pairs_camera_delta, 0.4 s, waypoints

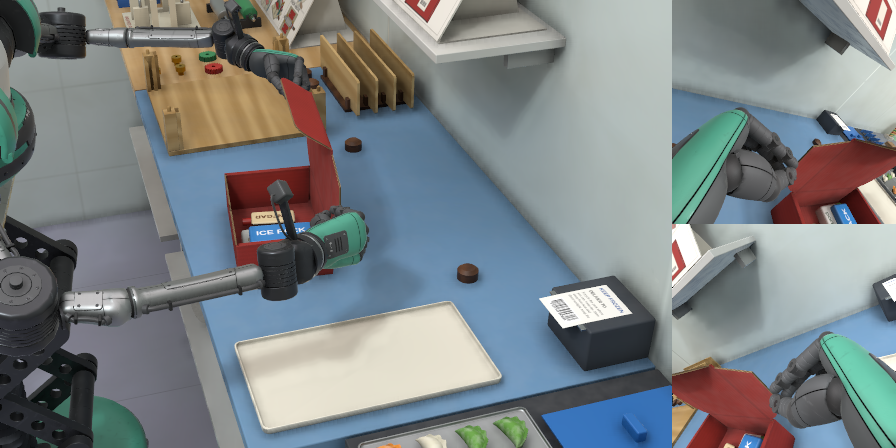R -4 -14 1510, -14 -24 96, 98 -15 11, 0, tips 15 37 124, 21 50 126, 4 51 125, -12 51 122, -28 90 109. L -85 -248 1882, 18 76 -62, -98 14 -12, 0, tips 15 -41 124, 21 -51 126, 4 -49 125, -13 -51 122, -28 -53 109. Base. Camera 975, -1 -85 -53

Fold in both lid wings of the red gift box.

R: position x=+9 y=-10 z=+15 rotation rx=-0.6 ry=-2.0 rz=+3.2 grip=+1 thumb thumb_x=+0 thumb_y=+7 thumb_z=-1 index index_x=+0 index_y=-2 index_z=-1 middle middle_x=+0 middle_y=-2 middle_z=+0 ring ring_x=+0 ring_y=+1 ring_z=+0 little little_x=+0 little_y=+0 little_z=+0 | L: position x=+16 y=+6 z=-11 rotation rx=-0.6 ry=-1.6 rz=+2.7 thumb thumb_x=+1 thumb_y=-2 thumb_z=-1 index index_x=+0 index_y=+2 index_z=-1 middle middle_x=+0 middle_y=+1 middle_z=+0 ring ring_x=+0 ring_y=+0 ring_z=+0 little little_x=+0 little_y=-1 little_z=+0
